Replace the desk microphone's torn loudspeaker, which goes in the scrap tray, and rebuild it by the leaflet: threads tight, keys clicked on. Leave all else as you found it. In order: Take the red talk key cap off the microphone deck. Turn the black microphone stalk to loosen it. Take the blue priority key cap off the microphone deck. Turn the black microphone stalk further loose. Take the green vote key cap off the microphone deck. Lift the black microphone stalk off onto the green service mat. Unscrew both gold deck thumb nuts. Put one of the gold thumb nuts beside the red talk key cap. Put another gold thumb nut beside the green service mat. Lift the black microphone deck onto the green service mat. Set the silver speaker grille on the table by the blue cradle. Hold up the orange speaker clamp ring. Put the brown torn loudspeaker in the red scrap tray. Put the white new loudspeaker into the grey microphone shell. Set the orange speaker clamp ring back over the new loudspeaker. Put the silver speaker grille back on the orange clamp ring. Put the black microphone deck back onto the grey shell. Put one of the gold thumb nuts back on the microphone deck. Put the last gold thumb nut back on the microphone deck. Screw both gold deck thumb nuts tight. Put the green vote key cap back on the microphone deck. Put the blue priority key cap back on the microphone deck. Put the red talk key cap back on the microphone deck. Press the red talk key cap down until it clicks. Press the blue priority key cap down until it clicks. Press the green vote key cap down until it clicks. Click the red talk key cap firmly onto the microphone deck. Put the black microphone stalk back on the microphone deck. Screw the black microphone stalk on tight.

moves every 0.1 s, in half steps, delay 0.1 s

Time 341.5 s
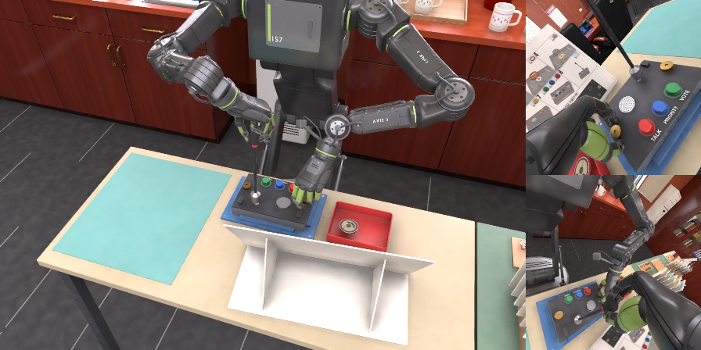C544 R494676466500600501597499525013t516532624i524560625m506561626r490543556l478542551e439650519 L528732468500600501564499577031t515476624i523430625m507430625r490459566l478461560e619666490

hold
hold
hold
R492504516
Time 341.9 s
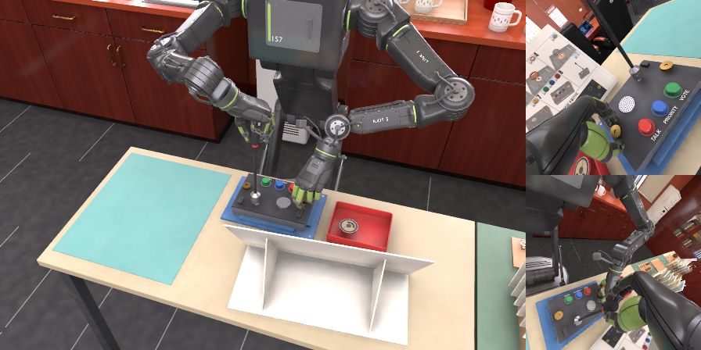C544 R494676466501600501597499525013t515532624i524560625m506561626r490543556l478542551e439650519 L528732468500600501564499577031t515476624i523430625m507430625r490459566l478461560e619666490

R488504530500494500500
R491504524500464500500e505484494
R497506512500432500500e536452475 Lt499501501m499500500
R501506503502416501500e560432467
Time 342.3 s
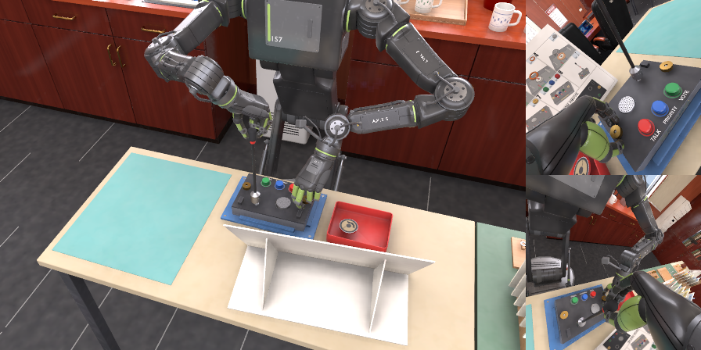C544 R492676470501600500591499542013t515532624i524560625m506560625r490543556l478542551e438649519 L528732468500600501564499577031t514476624i523430625m507430625r490459566l478461560e619666490

R502504501502412501500e574432469
R502502501500426500500e570448473
R498496504500448500500e552458483 Lm501500500
R497496505500472500500
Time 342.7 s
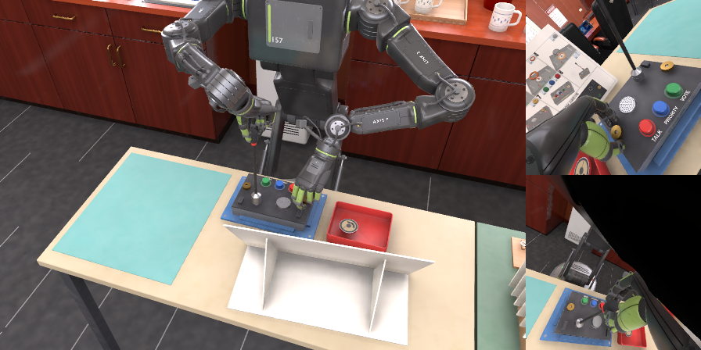C544 R493677470500600500553499585013t515532624i524560625m506561626r490543556l478542551e451636513 L528732468499600502564499577031t515477625i523430625m506430625r490459566l478461560e619667489

Lt499500499
hold
R498500504502500501500
hold
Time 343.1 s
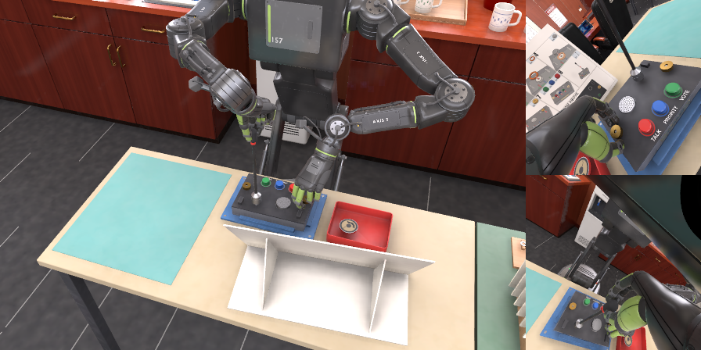C544 R492676470500600500546500589013t515532624i524560625m506561626r490543556l478542551e454633513 L528732468500600501564499577031t515476624i523431625m507430625r490459566l478461560e619667489

hold
hold
Rt501515495i498493498e502492501 Lm499500500
Rm500492496e504478502
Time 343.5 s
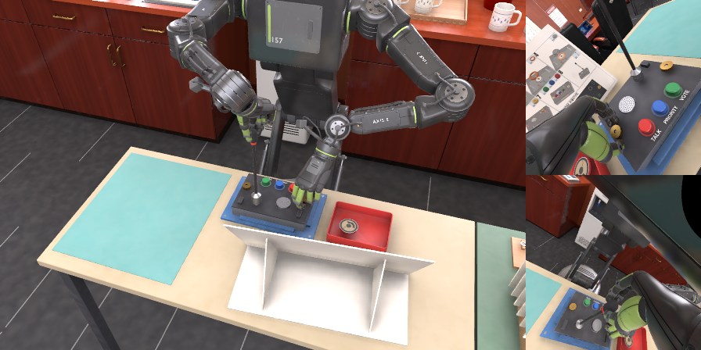C544 R493677470500600501546499589013t515532624i524560625m506561626r490543556l478542551e454633512 L528732468499600501564499577031t515476624i523431625m507430625r490459566l478461560e619667489

Rt501514495e505474503
Re507476503 Li501499500
R499498502t501513496e512480499
R501500494504500500500i498493498m500492497e532494493
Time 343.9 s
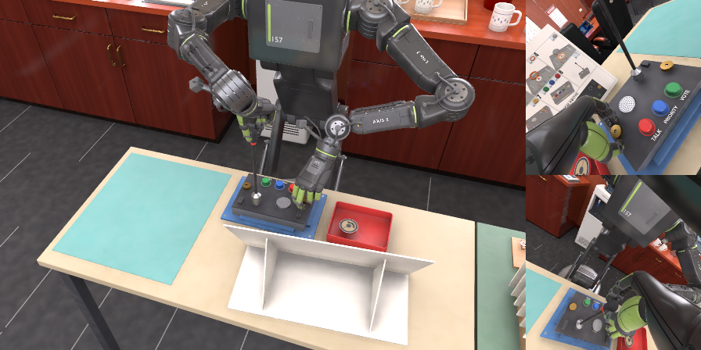C544 R492677470500600501546499589013t515532624i524560625m506561625r490543556l478542551e455628513 L528732468500600501564499577031t515476624i524431625m506430625r490459566l478461560e619667490

R500506491511500501500e553504487 Lm501500500
R502514496515500501500t500512496i499494498m500493497e566502487
R500510496511500501500t501511497i500499499m500495498e570494491 Li500499501
R501500494502516501500t501514497e538484498
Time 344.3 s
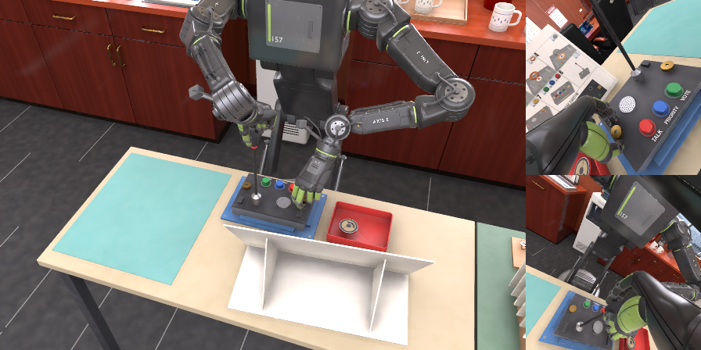C544 R493678467500600508546493588013t515529624i523555624m506559625r490543556l478542551e464626511 L528732468499600501564499577031t515476624i524430625m507430625r490459566l478461560e619666490

R500498496497554505500t500515496m500495498e459476512
R499500502497588507500i500496499m500493497e388474527 Li499499500
R499500502497604507500m500491497e360484542
R499498502495608506500e362498554 Lt501500500i499500500
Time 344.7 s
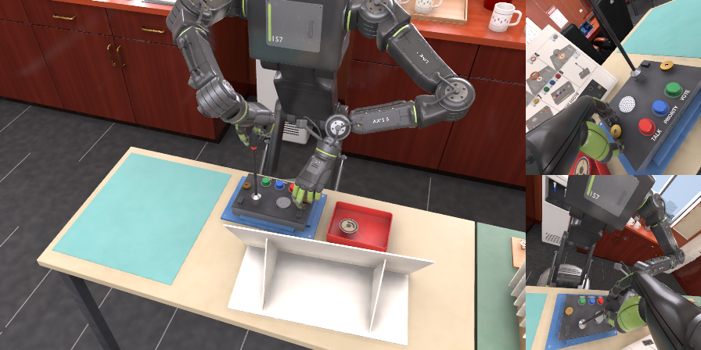C544 R492678467499600507581497558013t515532624i524558625m507562625r490543556l478542551e457621514 L528732468499600501564500577031t514476624i524430626m507430625r490459566l478461560e619667490

R499498502495608506500t501512496i499496499e377506559
R500498500495606506500e400502561
R498496499495606506500
R497496501496602505500e468428553 Lt501500501
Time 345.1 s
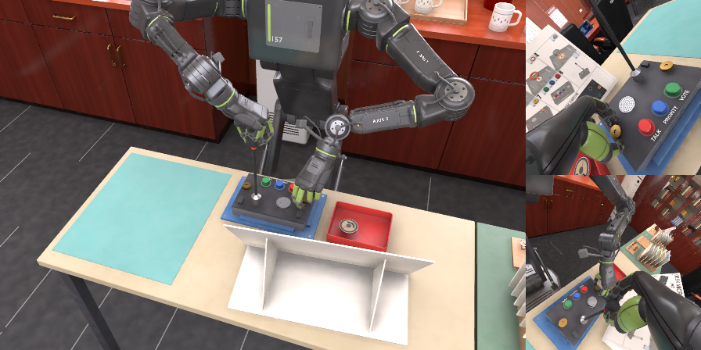C544 R493678466499600506598502482013t515532624i524558625m507562626r490543556l478542551e431620526 L528732468499600501564500577031t515476624i523430626m507430625r490459566l478461560e620667490

R497498501496596505500
R497500501497590505500e545382535
R497500501498578504500
R495500502498560504500 Li501501500
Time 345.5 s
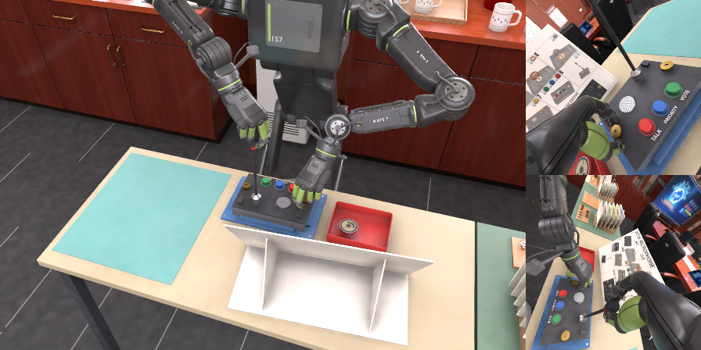C544 R493677466500600504564503423013t515532624i524558625m507562626r490543556l478542551e432600535 L528732468500600501564499577031t516476625i523430626m507430625r490459566l478461560e619666490

R494500504498548504500e601420517
R492500503498544504500
R492500503500542504500e586456510 Lt499500500
R492500503501544503500e556478504
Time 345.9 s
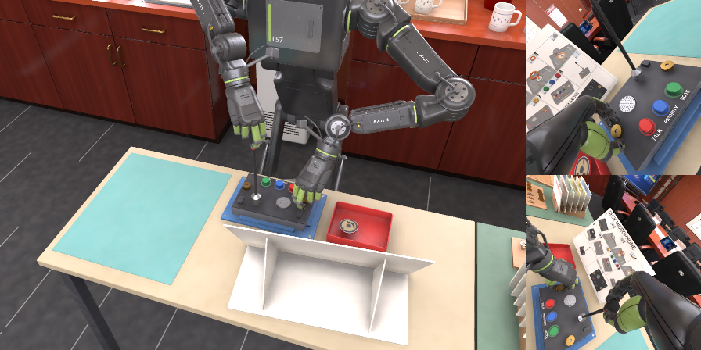C544 R494677466500600503536502407013t516532624i524558625m507562626r490543556l478542551e453582539 L528732468500600501564499577030t516476625i524431626m507430625r490459566l478461560e619666489

R492500503499552502500e552484502
R491500505498558504500e555488500 Lt498501499
R492500503499562506500e545496495
R494500504500574504500e528510482 Li499499499
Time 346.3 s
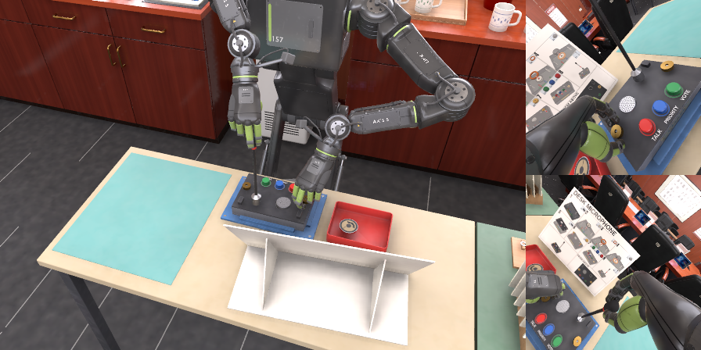C544 R494677466501600502494502400013t517532624i524558625m507562626r490543556l478542551e465577540 L528732468500600501564499577030t516476624i524431626m507430625r490459566l478461560e619666489

R494498504498594504500e516528466 Li499499500
R494498504498606504500e507546448 Li499499500
R496498505498610504500e502564435
R498496504499612502500e498582428 Lt501495500i500502500m499502500r500500499l501499499
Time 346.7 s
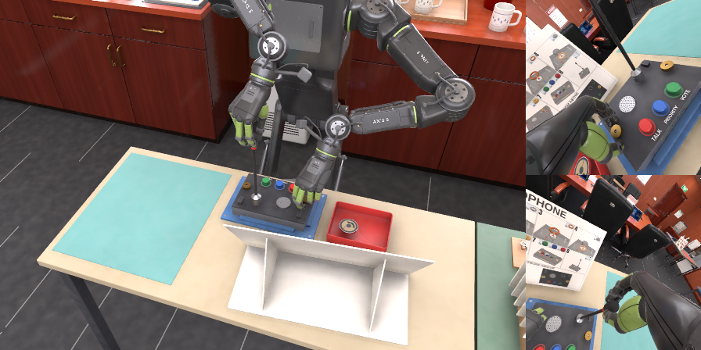C544 R494677466501600500430501428013t517531624i524558625m507561626r490543556l478542551e470582534 L528733468499600501564499577031t514477624i523431625m507430625r490459566l478461560e619667489

R500496504499612502500e494602424 Lt501490498i500504499m499505498r500500497l501500497
R500496504500598500500e493602435 Lt502487498i500505499m500506499
R500494504500576500500e495586454 Lt501491498m500503499r500500497l501500497
R499494506500548500500e498560471 Lt501495499i500502500r500500497l501499497
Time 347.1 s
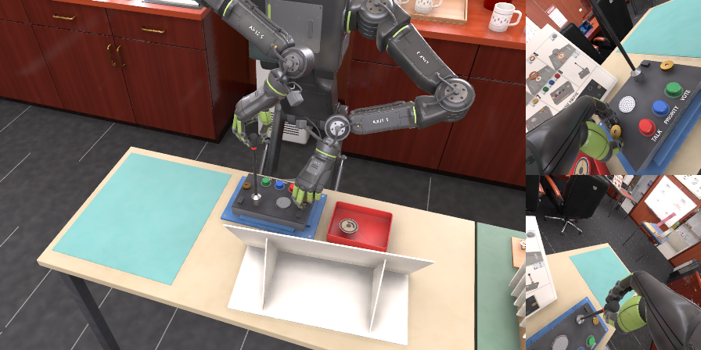C544 R494677466501600499400501491013t515532624i524558625m507562626r490543556l478542551e468601519 L528733468500600501564499577023t515472623i523433624m506435624r490460564l479461558e619667489

R499496506500520500500 Lt501498500m500500501
Lt500503501i500497501m500497501r500500497l500499498
Lr500499499l499500500
Lr500500501l500500502
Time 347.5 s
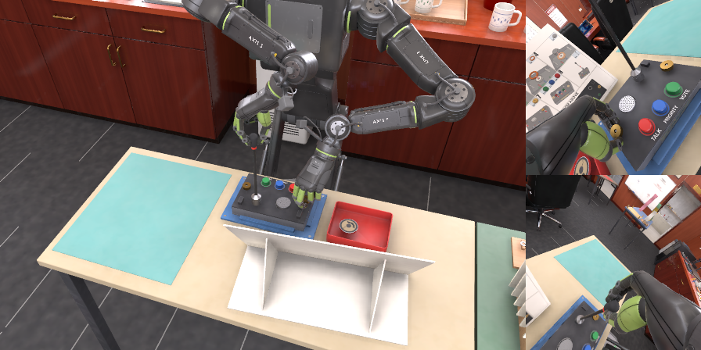C544 R493677466501600499401501514013t515532624i524558625m507562626r490543556l478542551e467609516 L528733468500600501564499577022t515472623i523435625m506434625r490460560l479460554e619667490

Rt500506498i499498499m500495498 Lr500500503
Rt500501500i500501500m500499500e500508496 Ll501500503
Rt500498500i500502500m500502500 Lr500500502
R500496504t500496500i500504500m500504500
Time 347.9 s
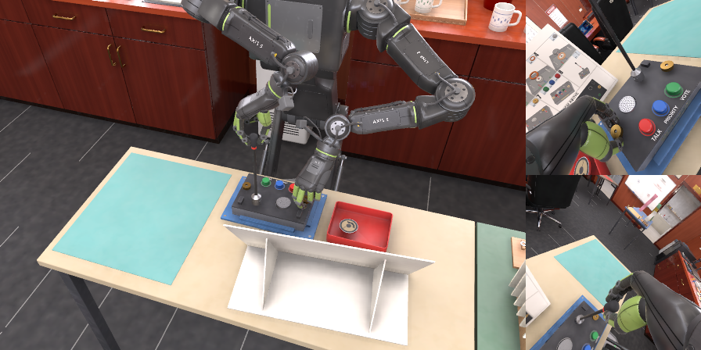C544 R493677466501600499401501514015t516531624i524559625m507563627r490543556l478542551e467610516 L528733468500600501564499577024t515472624i523434625m506433625r490459563l479460557e619667490

Rt500492500i500509500m500508499r500499502l500499501
Rt500494500i500510500m499506499r500497503l501497503
Rt500497500m499503499r500498506l500499504
Ri500502500l500499503
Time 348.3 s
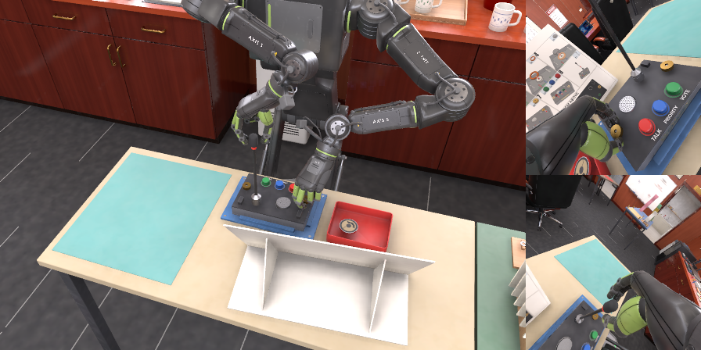C544 R494677466501600500401501513029t516525624i524567625m507570626r490541558l478541552e467610516 L528733468500600501564499577024t515472624i523433625m506433625r490459564l479460558e619667490

Rm500499500r500500503l501500506
Rm500499500r500500502
Rr500500502
Rr500500502l500500501
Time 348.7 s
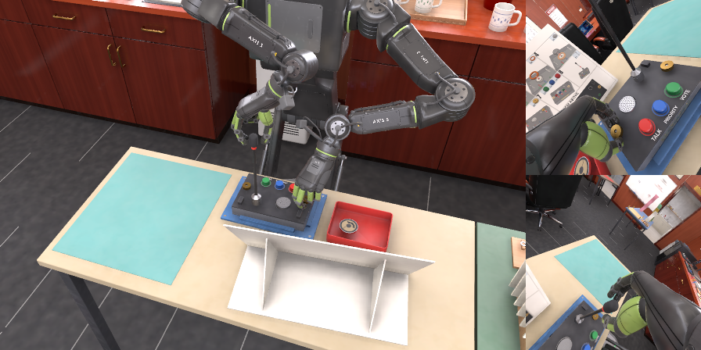C544 R494677466501600500401501513030t516524624i524569625m506569626r490540563l479539559e467610516 L528733468500600501564499577024t515473624i523433625m506433625r490459564l479460558e619667490

R498498504500476500500r500500502e479512499
R498498504500432500500r500500502e440522500
R496498503500402500500
R496496503498390499500 Lt500502500i500498500m500498500
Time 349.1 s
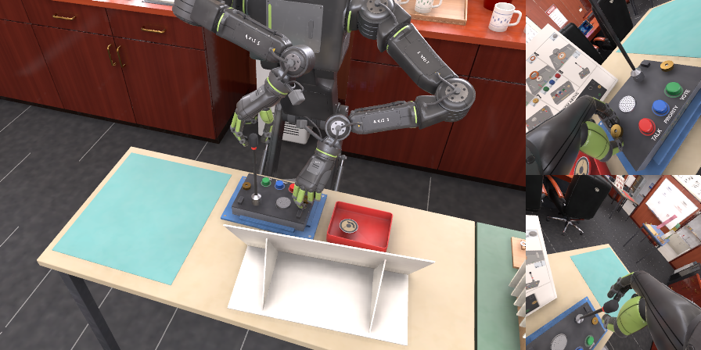C544 R494677466501600500402501479030t516524624i524569625m506569625r490540565l479539559e461612516 L528733468499600501564499577025t515473624i523433625m506433625r490459564l479460558e619667489

R499498506498384499500 Li500499500m500501500
R499498506500384500500
R498496504500384500500 Li501498500m500499500
R498498504500382500500
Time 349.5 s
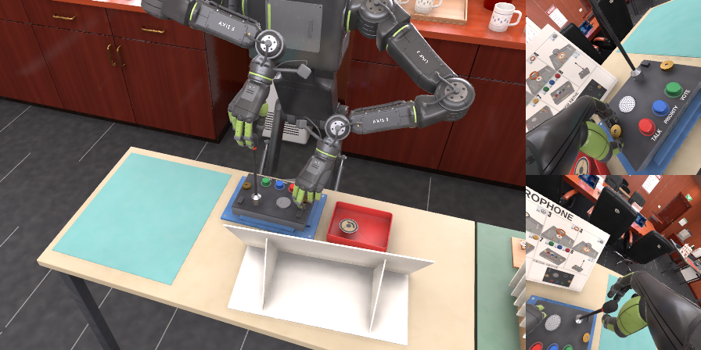C544 R493677466500600500453500412030t516524624i524569625m506569625r490540566l479539559e441611523 L528733468500600501564499577025t515473623i523433625m506433625r490459564l479460558e619666490

R496500503500390500500e420528548
R496498503499406497500
R497498501499418497500 Lt500500501
R498498499501422498500 Lt500498500i500501500m500501500r500500499l500500499
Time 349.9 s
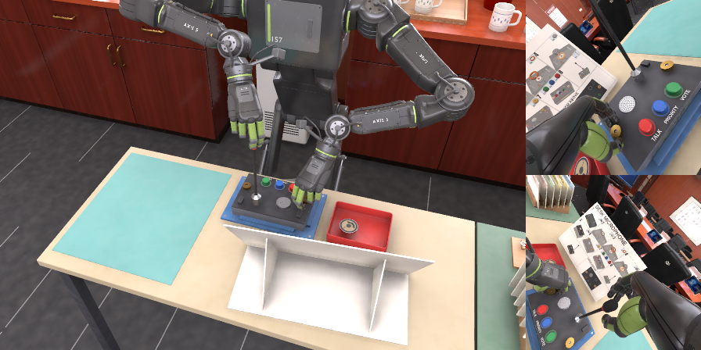C544 R493677467500600500529500404030t516524624i524569625m506569625r490540566l479539559e424616533 L528733468500600501564499577027t515473623i524431625m506431625r490459564l479460558e619667490

R498498499501424498500 Lm500502500r500500498l500500498
R497498501501424498500e493534497 Lt500504501i500499501m500499501r500500502l500500501
R497498501500422500500 Lt500505501r500500502
R500498500498418499500
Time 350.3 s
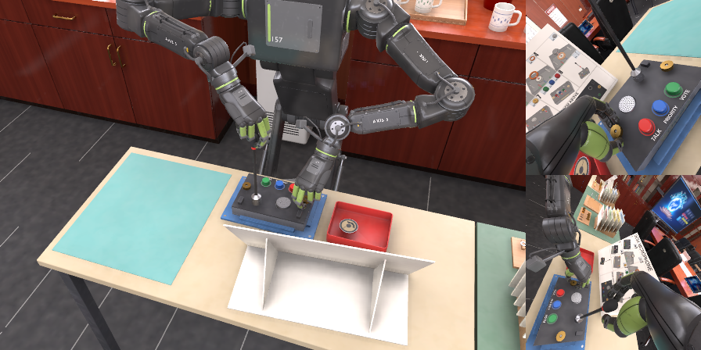C544 R492677466500600500577500436030t516524624i524569625m506569625r490540566l479539559e420624534 L528733468500600501564499577026t515473624i524432625m506432625r490460564l479460558e619667490

R499500502500416500500 Lt500505501i500498500r500500501l500500501
R499500502499408502500e549534452 Li500498500l500501501
R500498500499396502500 Lt500505501i500498500
R502498501500388500500 Lm500499500
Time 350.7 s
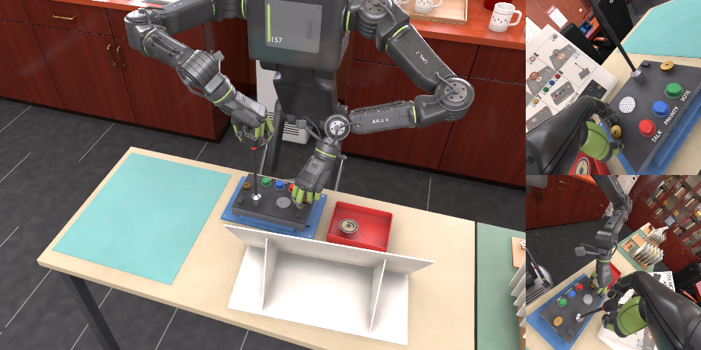C544 R492677466500600500600500497030t516524624i524569625m506569625r490540566l479539559e425634527 L528732468500600501564499577030t515475624i524430625m506431625r490460566l478461559e619667489

R502500501500384500500m500498500e611502438
R502500501499386502500t499504500i500496500m500495500 Li500501500
R503498504499390502500m500495500e627480456 Lt500504500
R502498505501420503500t500504500i500496500m500495500 Lt500504500
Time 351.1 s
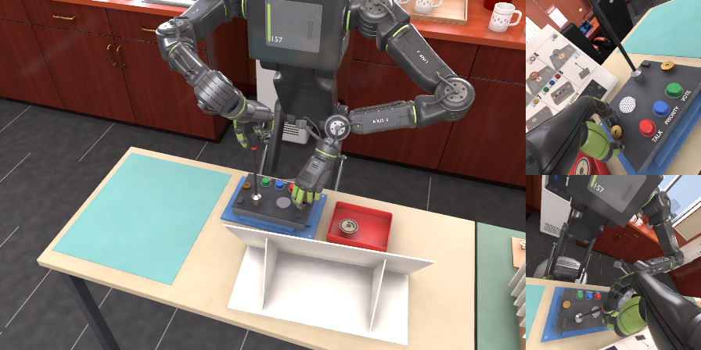C544 R493678466502600500568499574026t515526624i524567625m506566626r490540566l479539559e447635514 L528732468500600501564499577031t515476625i524430625m506430625r490460566l478461560e619666490

R498494504500464504500t500504500i500496500m500494500
Rt500504500i500496500m500495500
R494498504499500502500t500504500i500496500m500494500
Rt500504500i500495500m500499499
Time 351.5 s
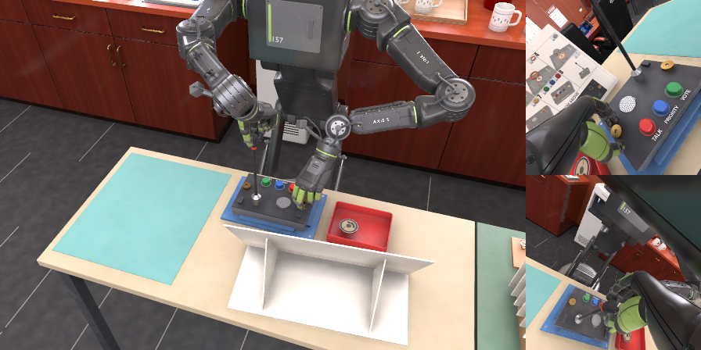C544 R493677466501600500546499589017t515530624i524563625m506561626r490540566l479539559e460633511 L528732468500600501564499577032t515477624i524431625m506430625r490460566l478461560e619667489

Rt500502500i499499500m500497499 Lm500501500
Rt501507498i499498499m500495497r500500499l500500499
R496500503499526502500t501511496i499496498m500492497r500500497l500500497e474498508 Lt500502501i500499500
R496500503499566502500t501512496i499494498l501500497
R494500504498596499500r500500497e393500535 Lt500502500
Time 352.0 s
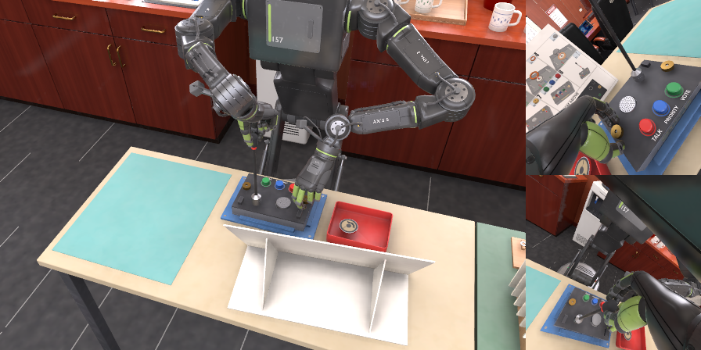C544 R493677466500600500553500585014t515532624i524562625m506561626r490540565l479539558e457633512 L528732468499600501564499577031t515477624i524431625m506431625r490460566l478461560e619666489

R494500504498608499500t502511497m499492497r500500497l501501498 Lt500501500m500499500
R496498505500612500500l500500498 Lt500501500
R496500503501614498500r500500497l500500498e405482561 Li500501500
R498500504499608497500r500500497l500500498
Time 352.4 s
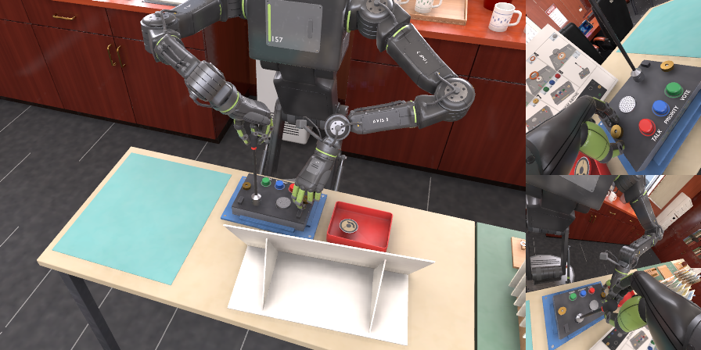C544 R493677466499600500597501525014t514532624i524562625m506561626r490540561l479540555e434633521 L528732468500600501564499577032t515477624i524430625m506430625r490460566l478461560e619666489

R497498505498600499500e445448556
R498498504498592499500r500501498l500501498 Lt501500500
R498500504498580499500e492428531
R498500504498572499500
